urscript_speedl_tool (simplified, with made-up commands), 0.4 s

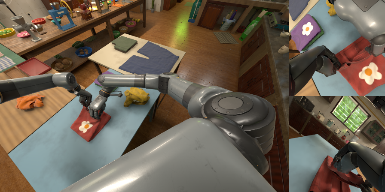R -288 581 232, -23 90 -37, -46 -44 -77, 0, tips 15 43 121, 24 57 124, 6 57 125, -13 51 121. L -408 586 310, -31 81 -50, -42 -59 -69, 0, tips 17 -50 119, 24 -56 124, 6 -55 124, -13 -50 121. Base. Camera 688, 0 83 55, 100 0 0

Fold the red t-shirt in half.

right: speedl(in_tool([0.000, 0.062, -0.045, 0.00, 0.00, 0.00]), a=5)
right: rq_move(255)
right: set_thumb([0.000, 0.000, 0.000])
right: set_index([0.000, 0.000, 0.000])
right: set_middle([0.000, 0.000, 0.000])
right: set_ring([0.000, 0.000, 0.000])
left: speedl(in_tool([-0.001, 0.070, -0.033, 0.00, 0.00, 0.00]), a=5)
left: rq_move(255)
left: set_thumb([0.000, 0.000, 0.000])
left: set_index([0.000, 0.000, 0.000])
left: set_middle([0.000, 0.000, 0.000])
left: set_ring([0.000, 0.000, 0.000])
set_base([0.000, 0.000, 0.000])
